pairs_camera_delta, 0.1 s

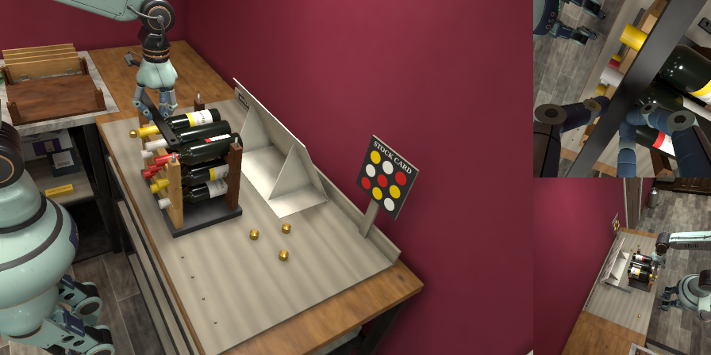R -276 -161 978, -14 76 63, 86 -22 46, 13, tips 0 -22 146, 6 9 142, -4 9 142. Base. Camera 868, 11 -75 -65

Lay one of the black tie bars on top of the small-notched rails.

position x=+0 y=+2 z=+3 rotation rx=-0.1 ry=-0.1 rz=-0.1 grip=+8 thumb thumb_x=+0 thumb_y=+32 thumb_z=-19 index index_x=-24 index_y=-20 index_z=-24 middle middle_x=+25 middle_y=-22 middle_z=-26 | base forward=+0 left=+0 turn_left=+0.0
